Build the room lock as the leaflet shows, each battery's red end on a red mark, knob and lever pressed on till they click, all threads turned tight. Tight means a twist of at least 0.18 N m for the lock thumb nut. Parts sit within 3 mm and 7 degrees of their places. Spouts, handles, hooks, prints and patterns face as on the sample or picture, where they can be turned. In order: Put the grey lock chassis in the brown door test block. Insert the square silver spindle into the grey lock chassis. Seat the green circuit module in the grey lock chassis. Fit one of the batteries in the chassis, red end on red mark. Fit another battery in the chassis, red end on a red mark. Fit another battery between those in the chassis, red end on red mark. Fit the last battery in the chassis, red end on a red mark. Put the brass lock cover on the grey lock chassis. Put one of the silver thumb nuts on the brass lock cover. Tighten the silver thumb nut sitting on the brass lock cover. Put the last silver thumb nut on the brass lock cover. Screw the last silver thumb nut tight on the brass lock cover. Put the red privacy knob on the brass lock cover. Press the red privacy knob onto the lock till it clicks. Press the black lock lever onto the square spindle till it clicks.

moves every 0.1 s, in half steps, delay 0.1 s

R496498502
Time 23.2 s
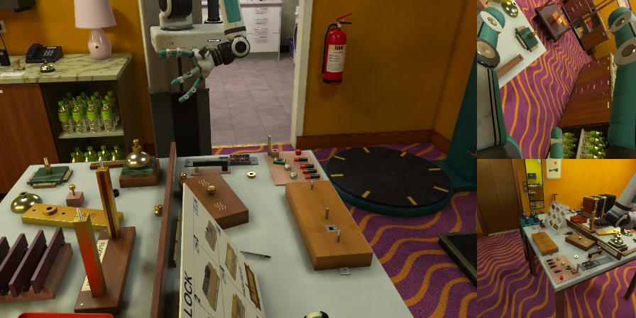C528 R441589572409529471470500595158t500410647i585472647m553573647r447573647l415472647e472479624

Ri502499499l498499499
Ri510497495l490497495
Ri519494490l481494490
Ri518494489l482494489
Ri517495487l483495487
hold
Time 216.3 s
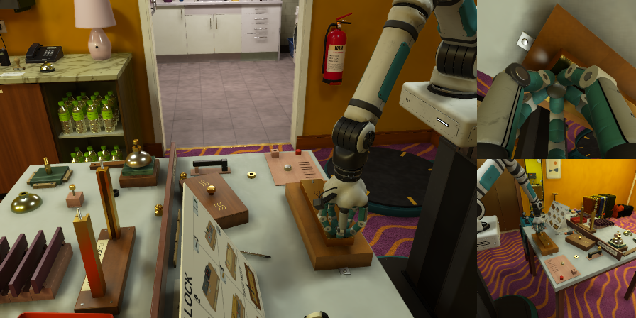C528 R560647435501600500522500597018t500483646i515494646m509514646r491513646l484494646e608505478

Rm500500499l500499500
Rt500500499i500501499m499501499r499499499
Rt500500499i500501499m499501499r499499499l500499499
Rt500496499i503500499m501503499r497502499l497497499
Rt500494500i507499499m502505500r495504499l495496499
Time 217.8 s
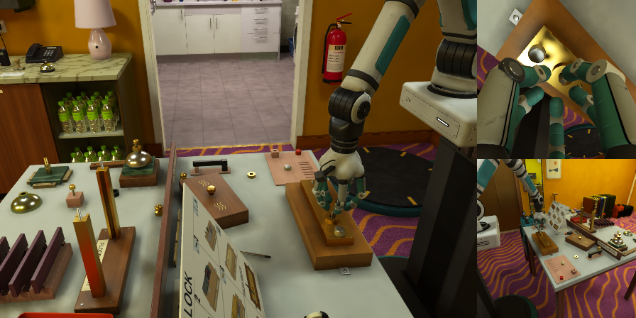C528 R558633449500600500499500600032t500476647i523492647m514520647r486520647l477492646e612494490

R484490607500444500500
R482494608501444502500
R482498608501446502500
R482502608502446499500
R482504608502446499500
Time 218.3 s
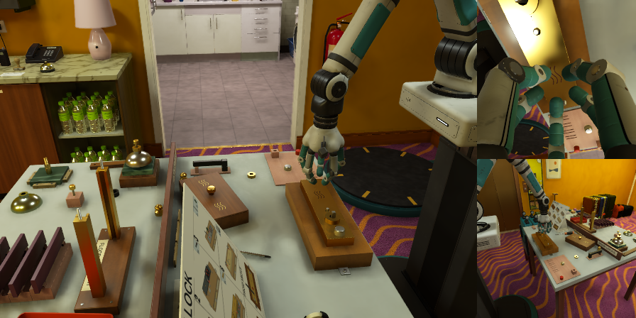C528 R553632478500600499451501587032t500476647i523492647m514520647r486519647l477492646e611490503

R481504606501444502500
R484506607501444502500
R484510607502446499500
R481512606502446499500
R481512606501446502500
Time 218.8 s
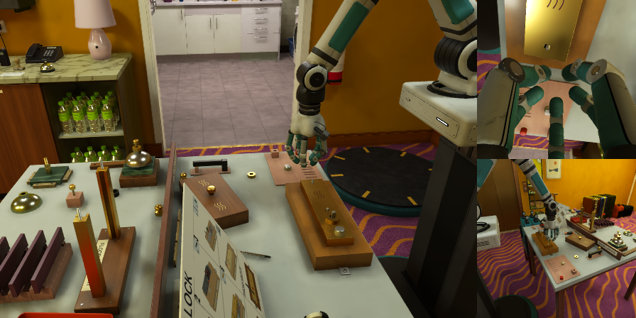C528 R548635504501600500417501556032t500476647i523492647m514520647r486519647l477492646e608490513

R483514605501446502500
R483518605502446499500
R482522603502446499500
R485524600501448502500
R489526585501456502500
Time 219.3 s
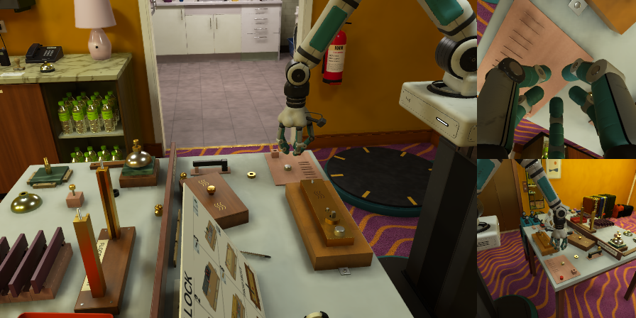C528 R542641534500600500400500504032t500476647i523492647m514520647r486519647l477492646e601495529

R492526559501470502500
R496520533502482499500
R497508512
R501502502
R502498499501500502500
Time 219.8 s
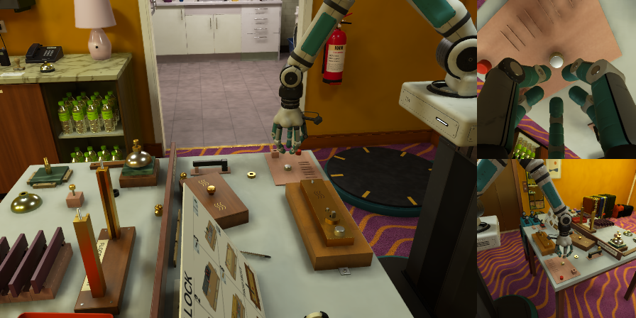C528 R541645543501600500401501489032t500476647i523492647m514520647r486519647l477492646e598499533

hold
hold
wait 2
R502500499
hold
R502500499
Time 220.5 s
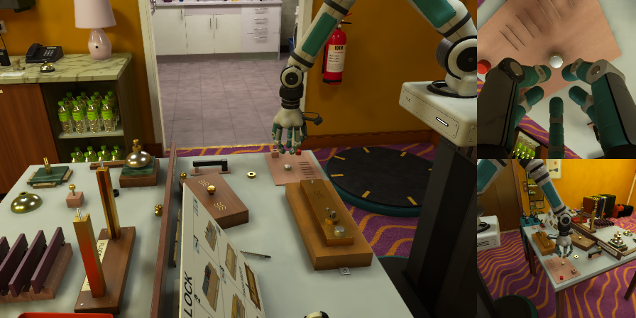C528 R541645543500600500401500489032t500476647i523492647m514520647r486519647l477492646e598498533

hold
hold
R503514501
R504530500
R504542500
R504546500
